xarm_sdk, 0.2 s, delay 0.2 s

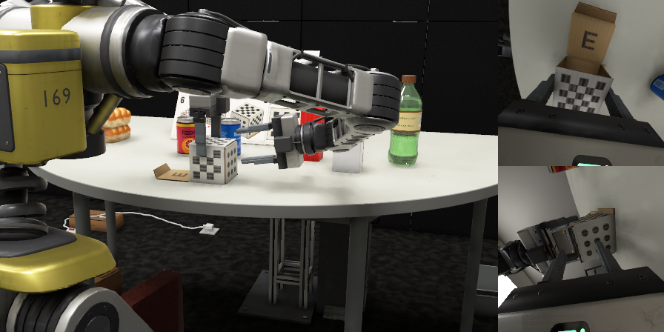R 469 -51 82, -24 96 -17, 4 -16 -99, 56. L 448 30 76, 0 0 -100, 97 24 0, 86. Base. Camera -557 -648 338, 84 48 -25, 50 -87 1
right.set_servo_cartesian([469.0, -51.2, 81.8, -99.7, 0.3, 14.2])
right.set_gripper_position(432)
left.set_servo_cartesian([447.6, 30.1, 76.0, 179.9, 0.0, 104.1])
left.set_gripper_position(661)
base.move(0.0, 0.0, 0.0)

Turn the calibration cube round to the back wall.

right.set_servo_cartesian([479.3, -90.3, 71.6, -99.8, 0.3, 14.2])
right.set_gripper_position(436)
left.set_servo_cartesian([447.7, 30.1, 75.4, 180.0, 0.0, 104.1])
left.set_gripper_position(467)
base.move(-0.1, 0.0, 0.0)
